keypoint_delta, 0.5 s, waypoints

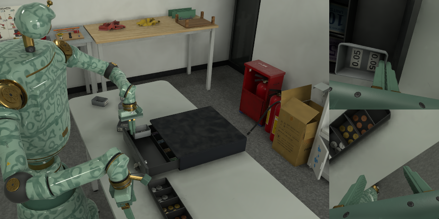R -110 826 736, 21 98 1, 5 0 -100, 80. L -159 886 1275, 7 98 -19, -92 -1 -40, 2. Base. Camera 1713, 0 51 86, 100 0 0

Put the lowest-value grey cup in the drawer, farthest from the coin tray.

R500500501501500499500499499 L496530508504500502496500498 B500500500
